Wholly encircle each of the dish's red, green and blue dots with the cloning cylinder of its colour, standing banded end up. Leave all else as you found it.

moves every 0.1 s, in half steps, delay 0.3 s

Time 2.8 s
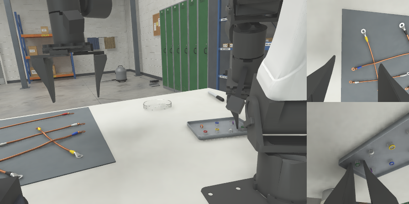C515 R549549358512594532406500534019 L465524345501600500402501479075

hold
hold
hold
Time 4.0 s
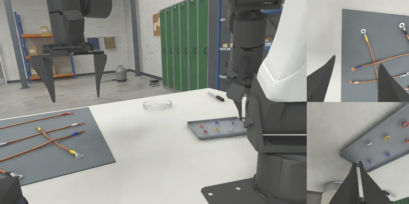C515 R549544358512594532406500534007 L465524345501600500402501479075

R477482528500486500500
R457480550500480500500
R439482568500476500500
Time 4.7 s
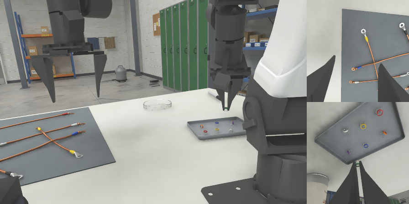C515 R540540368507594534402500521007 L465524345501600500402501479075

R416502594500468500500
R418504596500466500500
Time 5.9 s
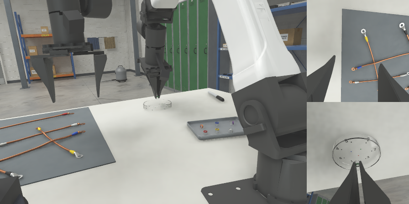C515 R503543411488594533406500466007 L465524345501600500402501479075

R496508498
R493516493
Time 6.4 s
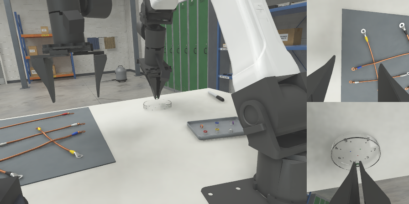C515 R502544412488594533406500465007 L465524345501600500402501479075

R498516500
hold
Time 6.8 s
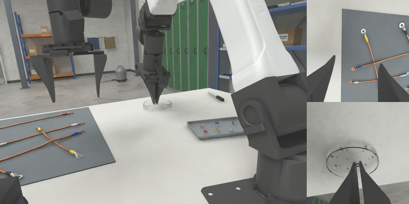C515 R501547410488594533407500464007 L465524345501600500402501479075

hold
hold
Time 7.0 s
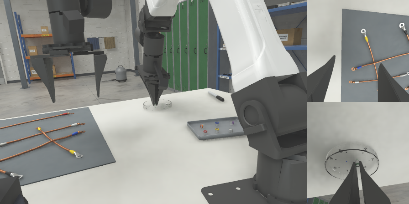C515 R501548410488594533407500464007 L465524345501600500402501479075

R500504500
R500508502
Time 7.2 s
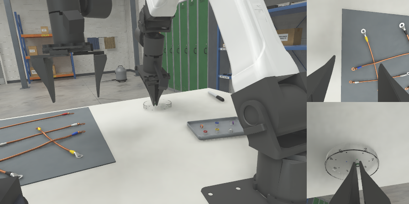C515 R501548410488594533407500464007 L465524345501600500402501479075

R500510500
R500508500
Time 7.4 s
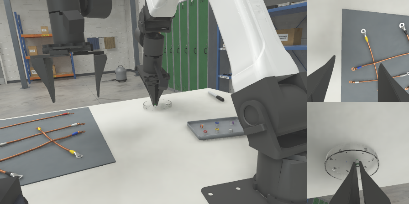C515 R501548410488594533407500464007 L465524345501600500402501479075

R500506500
hold
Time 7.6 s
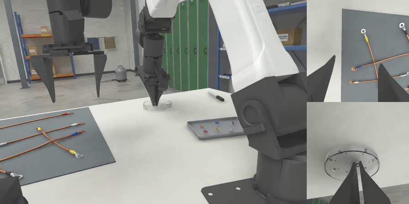C515 R501549411488594533407500464007 L465524345501600500402501479075

hold
R500500500
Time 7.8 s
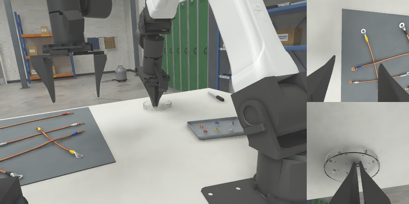C515 R501550410488594533407500464007 L465524345501600500402501479075

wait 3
R500502500500500500508
hold
hold
R500500500
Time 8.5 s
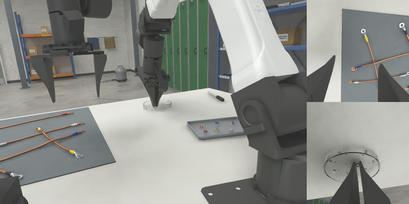C515 R501550410487594533407500464015 L465524345501600500402501479075

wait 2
R500488500
R502474496
R518464480500504500500
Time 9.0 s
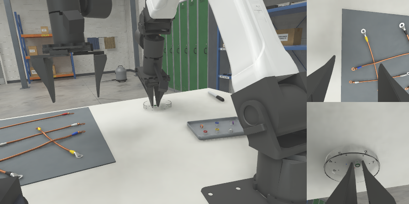C515 R501550410488594533407500464015 L465524345501600500402501479075

R536464457500506500500
R553470435498510500500
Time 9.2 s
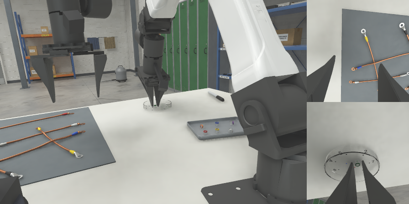C515 R501548410488594533407500464015 L465524345501600500402501479075

R566476422498512500503
R573484413500514500500
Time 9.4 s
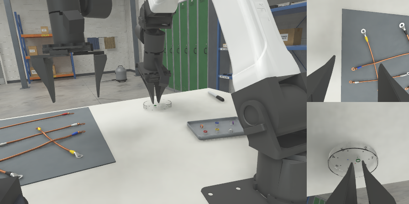C515 R504544407488594533406500466015 L465524345501600500402501479075

R575490411500516500500
R575494409500516500500
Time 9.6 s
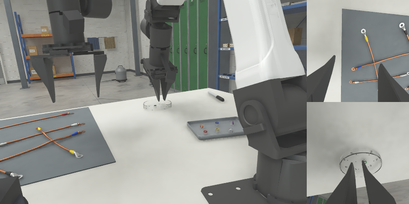C515 R508542402489594533405500469015 L465524345501600500402501479075

R575498411500516500504
R573502409500516500500
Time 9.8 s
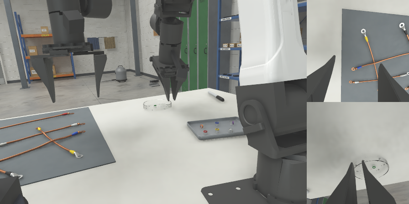C515 R515541394491594533404500473015 L465524345501600500402501479075

R569508412498516500500
R558514425498514500500
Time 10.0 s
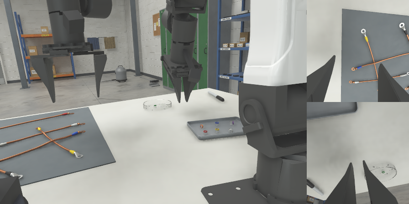C515 R522540386492594534402500478019 L465524345501600500402501479075

R546518440500512500500
R530520459500510500500
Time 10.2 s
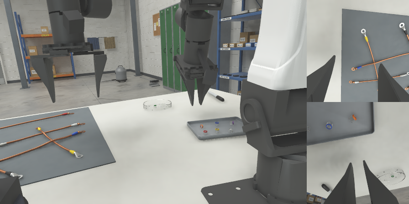C515 R529541377494594534401500483019 L465524345501600500402501479075

R518518476500510500500
hold
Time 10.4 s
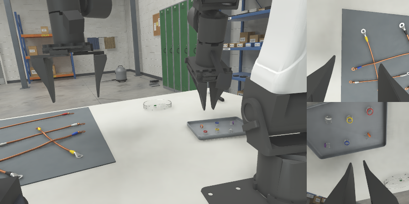C515 R534542371496594534401500488019 L465524345501600500402501479075

hold
hold
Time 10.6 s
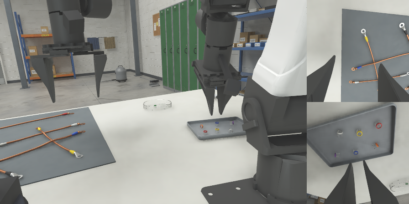C515 R537544367497594534400500491019 L465524345501600500402501479075

R500506500
R500512500
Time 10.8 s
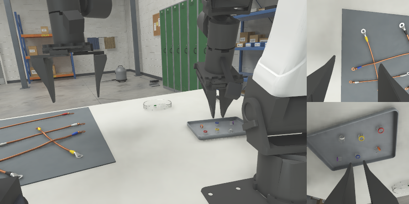C515 R537545366498594534400500493019 L465524345501600500402501479075

R498518500
R498520500
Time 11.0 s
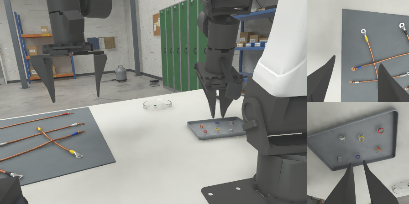C515 R537545366498594534400500493019 L465524345501600500402501479075

R500518500
R500514500
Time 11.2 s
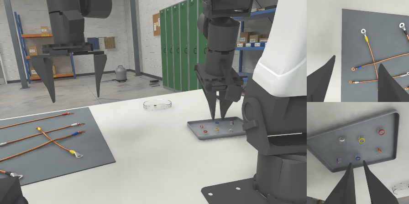C515 R537546366498594534400500493019 L465524345501600500402501479075

hold
hold
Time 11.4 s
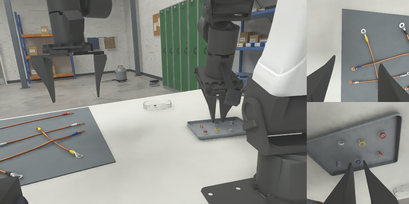C515 R537548366498594534400500493019 L465524345501600500402501479075

R500500502
hold
